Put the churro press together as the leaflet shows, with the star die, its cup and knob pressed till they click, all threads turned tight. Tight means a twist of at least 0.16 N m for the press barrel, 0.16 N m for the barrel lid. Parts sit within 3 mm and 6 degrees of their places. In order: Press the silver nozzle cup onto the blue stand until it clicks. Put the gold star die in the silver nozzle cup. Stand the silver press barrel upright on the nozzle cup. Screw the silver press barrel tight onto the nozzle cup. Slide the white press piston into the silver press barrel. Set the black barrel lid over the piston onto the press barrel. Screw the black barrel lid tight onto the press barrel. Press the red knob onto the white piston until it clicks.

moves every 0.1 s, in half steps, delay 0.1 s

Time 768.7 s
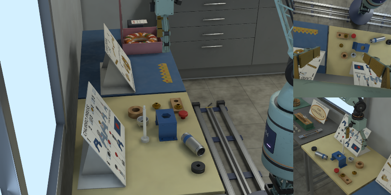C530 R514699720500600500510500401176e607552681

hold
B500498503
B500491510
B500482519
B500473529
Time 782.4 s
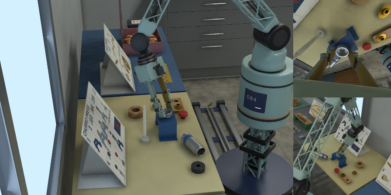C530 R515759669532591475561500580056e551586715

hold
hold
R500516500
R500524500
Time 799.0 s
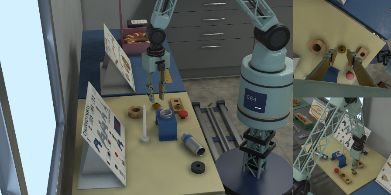C530 R506771720501600499588500547044e553579733

R500506500
hold
hold
hold
R499512498501498502500
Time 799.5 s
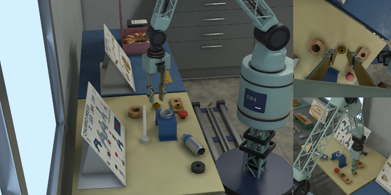C530 R506772720501600499588500548044e552580732

R499524498
R499524498
R498514501501500502500
R500506500
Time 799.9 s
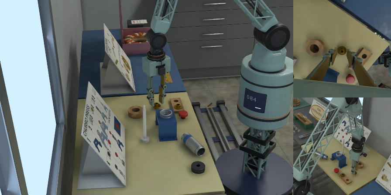C530 R506776720500600500588500548044e550582731

hold
R500500500
R500498500500500500467
hold
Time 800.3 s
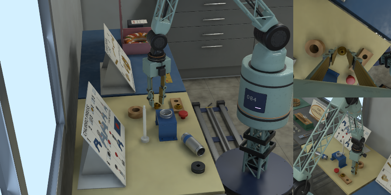C530 R506777720499600500588501548044e549583731

hold
hold
hold
hold
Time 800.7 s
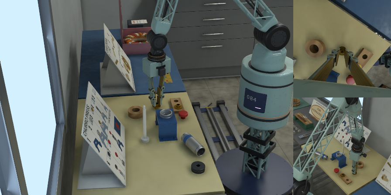C530 R506777720499600500588501548020e549582731

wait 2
R500480500500498500500
R501454497500496500500
R504420488500492500500
R506400470502486499500
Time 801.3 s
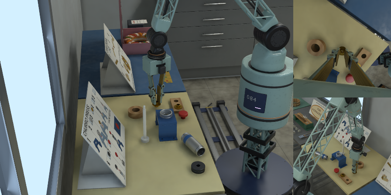C530 R506772720499600500587501550020e553579732

R511398444501480497500
R515412422501478497500
R518436401501476497500
R521454385499474498500
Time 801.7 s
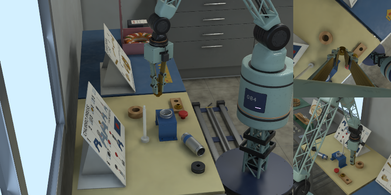C530 R508752709498600501580501561020e570567729

R522474378497474497500
R524486377497476497500
R521498387495480498500
R519506403495486498500
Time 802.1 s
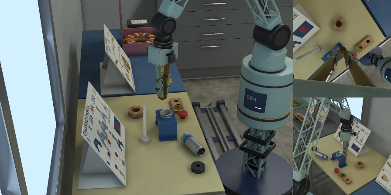C530 R513744684499600502567499574020e577566716

R512512431496490500500
R508516459496494500500
R504516481
R500514496
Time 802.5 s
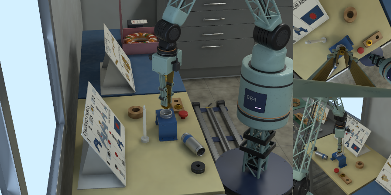C530 R516746668499600502561499580020e578569707

R500510500
hold
hold
hold
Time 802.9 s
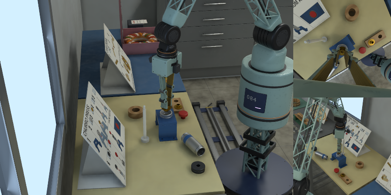C530 R516748668499600500561500580020e577570707

R498512501
R498522501499500498500
R497526499
R500518500
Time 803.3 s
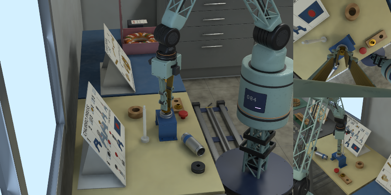C530 R516752668501600500561500580020e574572706

R500514500
R500512500
R500512500
R500510500
